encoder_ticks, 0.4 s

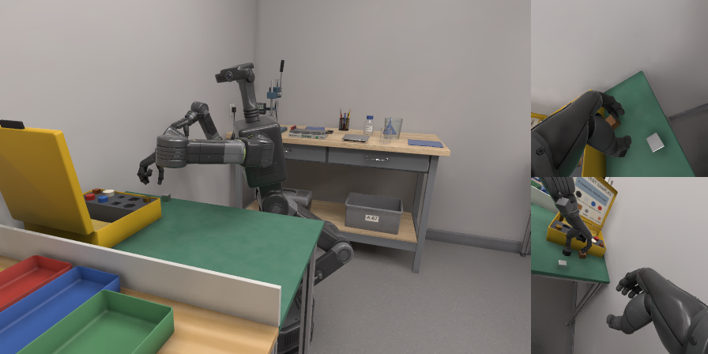R joints 37 54 21 132 87 -97 12, 393 -286 982, 18 21 -96, 83 50 26, 48, tips 15 15 124, 21 78 125, 4 79 125, -13 79 121, -27 81 109. L joints 107 27 -92 116 60 -76 76, 481 4 877, 1 -1 -100, -95 32 -1, 41, tips 15 -19 124, 24 -75 126, 6 -75 125, -10 -40 66, -21 -39 59. Torso joints 173. Base. Camera 258 1408 1307, -17 -94 -29, -98 18 2
2465,2662,2285,3553,3043,946,2186,48,15,15,124,21,78,125,4,79,125,-13,79,121,-27,81,109,3271,2358,997,3373,2732,1178,2910,41,15,-19,124,24,-75,126,6,-75,125,-10,-40,66,-21,-39,59,173,0,0,2048

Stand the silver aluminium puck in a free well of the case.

2465,2662,2285,3553,3043,946,2186,49,15,15,124,21,79,125,4,79,125,-13,78,121,-27,80,110,3239,2326,974,3438,2673,1132,3005,41,15,-18,125,24,-75,126,6,-75,125,-10,-40,66,-21,-39,59,173,0,0,2048
